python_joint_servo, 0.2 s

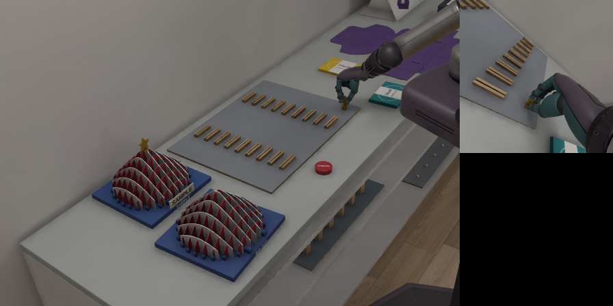R joints 57 92 50 93 21 -16 -104, 588 -65 52, 13 3 -99, 93 33 14, 3, tips 15 36 126, 24 54 126, 6 54 126, -10 41 66, -22 39 59. Torso joints 865. Base. Camera -657 1034 997, 73 -38 -57, -51 -86 -7
arm.servo_j([0.996, 1.612, 0.873, 1.628, 0.366, -0.278, -1.816])
arm.gripper.move(0.003)
arm.move_thumb(0.015, 0.036, 0.126)
arm.move_index(0.024, 0.054, 0.126)
arm.move_middle(0.006, 0.054, 0.126)
arm.move_ring(-0.010, 0.041, 0.066)
arm.move_little(-0.022, 0.039, 0.059)
torso.move(0.865)
base.move(0.000, 0.000, 0.000)

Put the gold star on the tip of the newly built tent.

arm.servo_j([0.997, 1.610, 0.873, 1.629, 0.367, -0.277, -1.816])
arm.gripper.move(0.000)
arm.move_thumb(0.016, 0.046, 0.121)
arm.move_index(0.023, 0.052, 0.124)
arm.move_middle(0.006, 0.051, 0.124)
arm.move_ring(-0.010, 0.041, 0.063)
arm.move_little(-0.021, 0.039, 0.057)
